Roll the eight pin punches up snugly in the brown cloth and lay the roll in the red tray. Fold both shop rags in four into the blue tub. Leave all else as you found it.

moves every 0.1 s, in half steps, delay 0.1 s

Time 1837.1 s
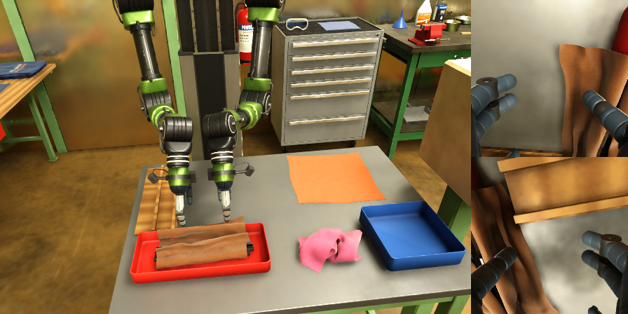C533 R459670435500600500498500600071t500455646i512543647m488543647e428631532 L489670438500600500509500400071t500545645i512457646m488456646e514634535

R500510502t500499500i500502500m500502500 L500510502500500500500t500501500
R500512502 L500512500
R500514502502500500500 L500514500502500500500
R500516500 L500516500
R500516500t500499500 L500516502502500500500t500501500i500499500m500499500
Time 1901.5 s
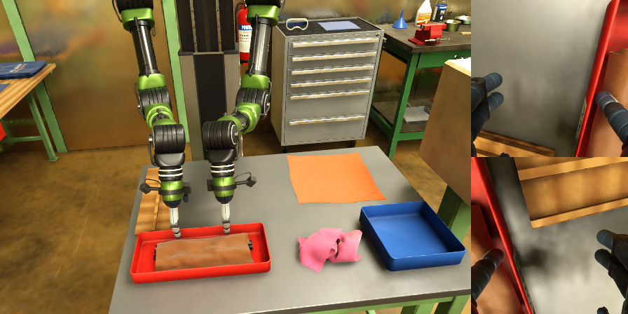C533 R457668429500597523499477597100t500441646i512558647m488557647e431621515 L489668431498597523507523403100t500559646i512442647m488442647e511625518

R500512502 L500512502
R500512502 L500512502
R500510502 L500512502
R500510502 L500510502
R500510502 L500508502
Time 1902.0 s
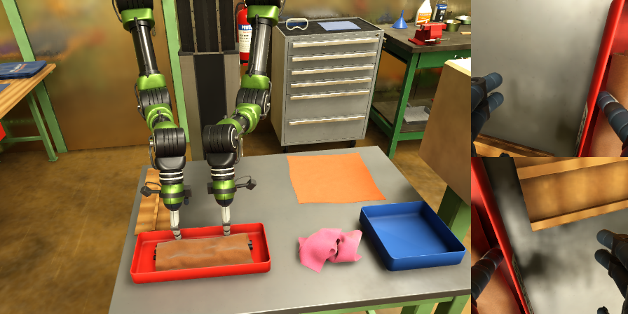C533 R457671429500597523499477597100t500441646i512558647m488557647e431622515 L489671431498597523507523403100t500559646i512442647m488442647e512626519

R498508502 L500508502
R498506502 L500506502
R498504502 L500504500
R500502500 L500502500
L500500498
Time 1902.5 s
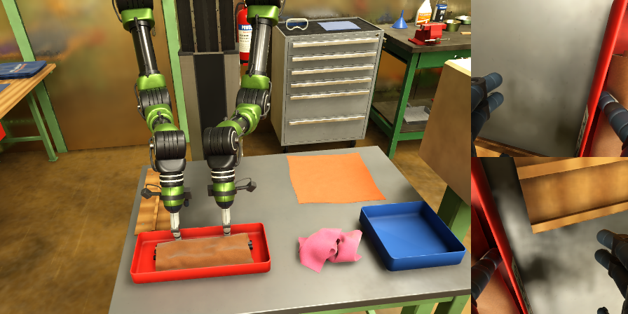C533 R457673429500597523499477597100t500441646i512558647m488557647e431622515 L489673431498597523507523403100t500559646i512442647m488442647e512626519

R502500498 L500500498
R502498496 L500498496
R501498492 L501498494
R501498490 L501498490
R501498490 L501500488
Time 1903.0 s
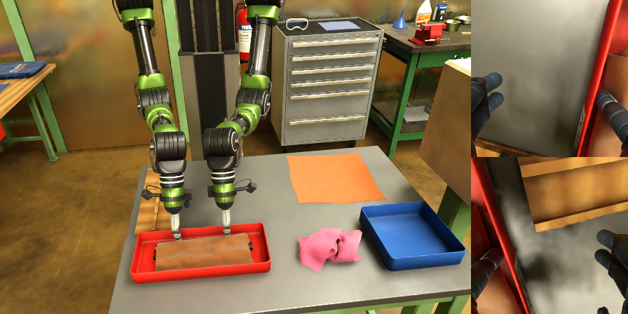C533 R457673428500597523499477597100t500441646i512558647m488557647e431621515 L489673430498597523507523403099t500558646i512442647m488442647e512626518

R501500490 L501500488t500501499
R501500488 L501500488
R501500488 L503498488t500502499
R501498486 L503498486
R503498486 L503498486t500503500
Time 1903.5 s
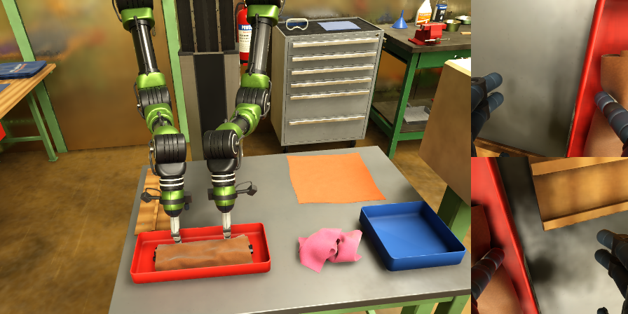C533 R457673425500597523499477597099t500442646i512558647m488557647e431619512 L489673428498597523507523403099t500558645i512442647m488442647e511624516

R503498486 L501500486
R501500488 L501500488
R501498488 L501500488
R501498490 L501498490
R501498490t500498499 L501498490
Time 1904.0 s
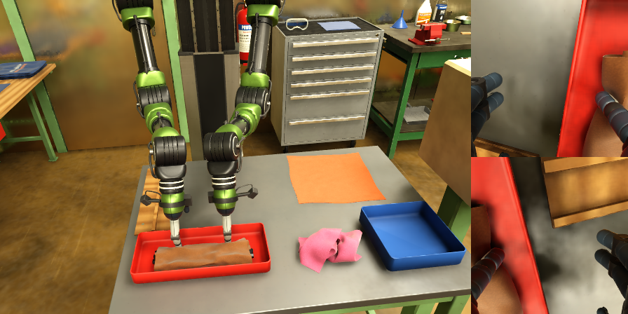C533 R458673422500597523499477597099t500442646i512558647m488557647e432617510 L489673425498597523507523403100t500559645i512442647m488442647e511622513

R501500492 L501498492
L501498494
R500498498
R500496500
R500494504 L500496504
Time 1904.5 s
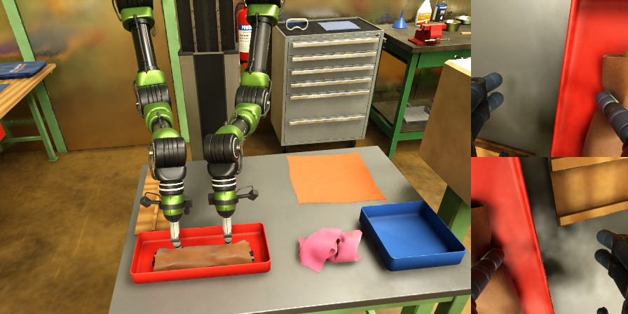C533 R458673421500597523499477597099t500441645i512558647m488557647e432616508 L490673423498597523507523403100t500559645i512442647m488442647e511621512

R499492506t500498500 L501492506
R499490508t500498500 L499488508
R499484506t500499500 L499482506
R500478504t500501501 L498478504t500499500
R500472500 L500472500
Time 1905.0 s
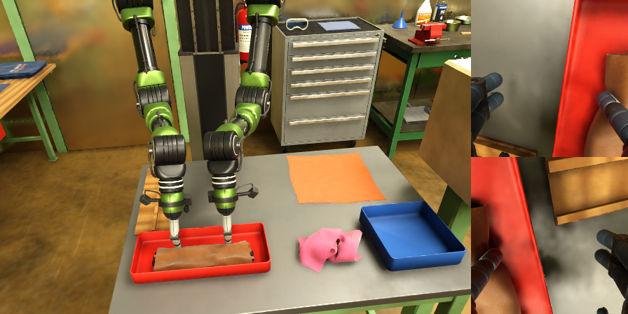C533 R458671421500597523499477597101t500440645i512558647m488557647e432616509 L490671424498597523507523403101t500560645i512442647m488442647e511622512

R500468498t500501500 L500468498
R500470496 L502470498
R500474498 L502476498
L502484500
L500490500
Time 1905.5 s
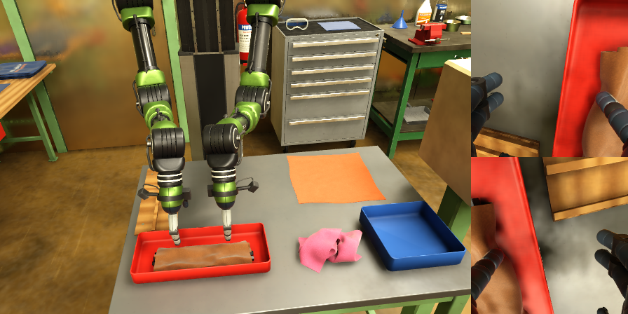C533 R458666420500597523499477597100t500441645i512558647m488557647e432616508 L490666423498597523507523403100t500559645i512442647m488442647e511621511

hold
hold
hold
R500498498 L500498498
R501498494 L501498494
R501498488 L503498488
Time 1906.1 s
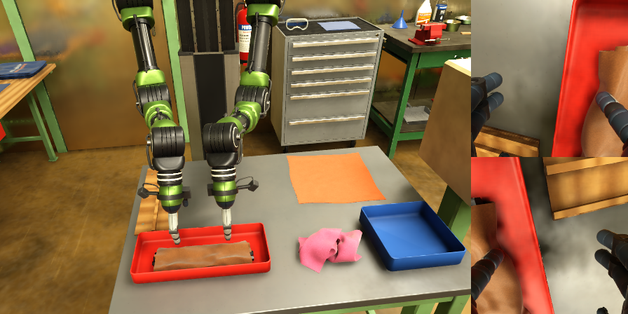C533 R458665420500597523499477597100t500441645i512558647m488557647e432615507 L490665423498597523507523403100t500559645i512442647m488442647e511621511

R502498482498500500500 L502500482498500500500
R504500476 L504500474
R503498470 L503498468
R503498470 L505498465
R503498468498500498500 L505500467498500498500
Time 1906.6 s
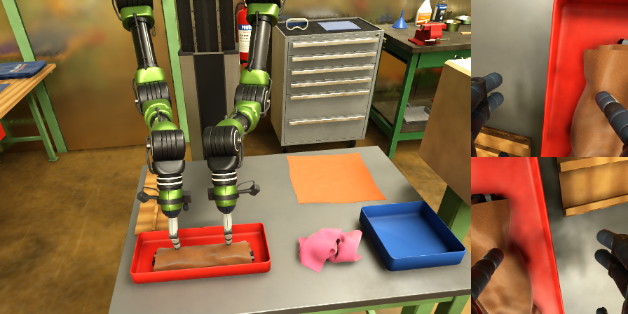C533 R459665415500597522499478597100t500441645i512558647m488557647e433612504 L490665418498597522507523403100t500559645i512442647m488442647e510618507

R504498472 L503498470
R504500474 L504500474
R504502478498500500500 L502500476498500500500
R504504480 L502506480
R503508484 L503508484
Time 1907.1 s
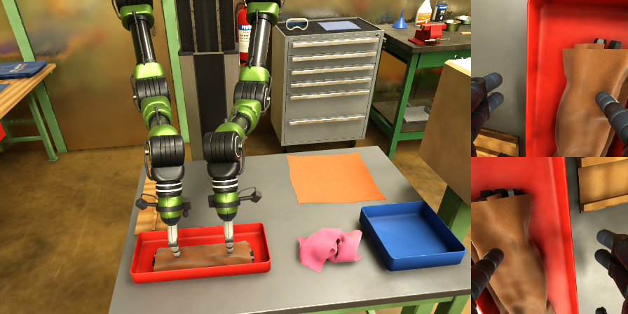C533 R460666409500598522499478598100t500441645i512558647m488557647e434606498 L491666412499598522507522403100t500559645i512442647m488442647e510614502

R501510488 L501510488
R499512494 L501512494
R500512498 L500510498
R500510502 L500510500
R500510504 L500508502
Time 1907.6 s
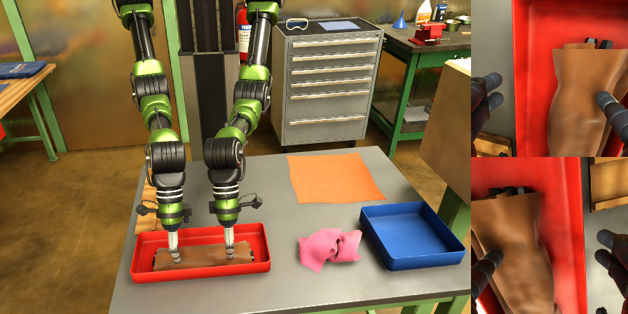C533 R460668407500598521499479598100t500441645i512558647m488557647e435603496 L492668409498598522507522403100t500559645i512442647m488442647e510611500

R500508504 L500508502
R498508504 L500508502
R498506502 L500506502
L500504502
L500502504
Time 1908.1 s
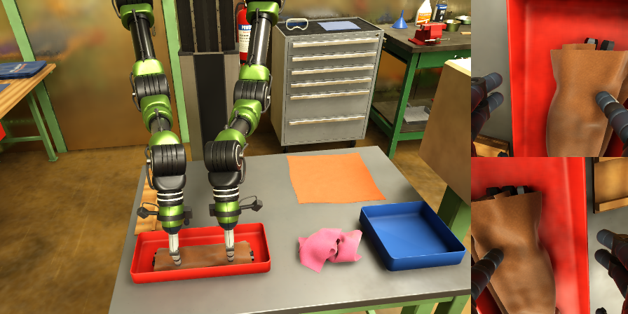C533 R460670407500598521499479598100t500441645i512558647m488557647e435603495 L492670409498598521507521403100t500559645i512442647m488442647e510611499

R498502504
R499502506 L499502506
L499502508
R499500508 L499502508
R499500510 L499502510
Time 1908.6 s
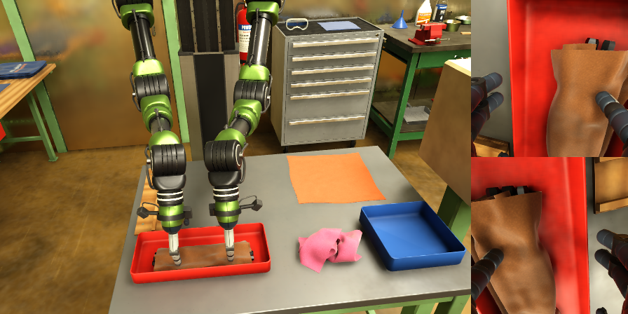C533 R460670407500598521499479598100t500441645i512558647m488557647e435603496 L492670409498598521507521402100t500559645i512442647m488442647e510612500

R499500512 L499502512
R499500512 L499502514
R499500512 L497502514
R497500512 L497502514
R497500512 L497500514
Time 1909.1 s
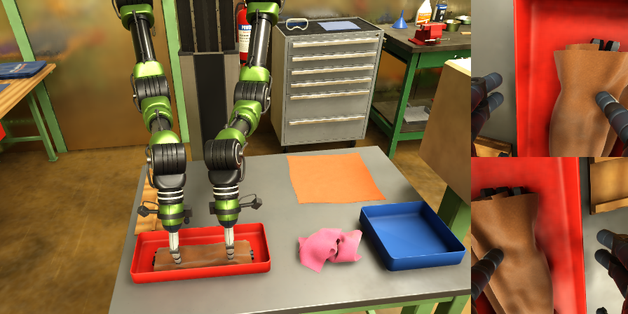C533 R460671409500598521499479598100t500441645i512558647m488557647e435605497 L491670411498598521507521402100t500559645i512442647m488442647e510613502

R497500514t500500501 L497500516
R497500514 L497500516t500499501
R497500516 L498500518t500499501
R497500516 L498502518
R497500514t500502500 L497502516
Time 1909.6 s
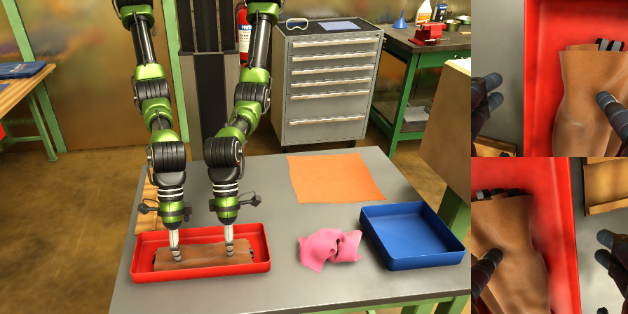C533 R459670411500598521499479598101t500440646i512558647m488557647e434608500 L491670414498598521507521402101t500560646i512442647m488442647e510615504

R497500514 L497502516
R497502514 L497502516
R497500514 L497502516
R497500514 L497502516t500498500
R497502514 L497502516
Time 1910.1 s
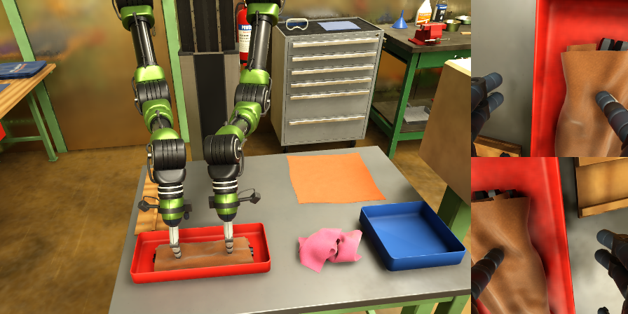C533 R459670413500598521499479598099t500441646i512558647m488557647e434610502 L491670416498598520507520402100t500559646i512442647m488442647e510617506

R499502512 L497502514
R499502512 L497502514
R497502512 L497500514
R497500512 L499500514t500501500
R497500512 L499500514
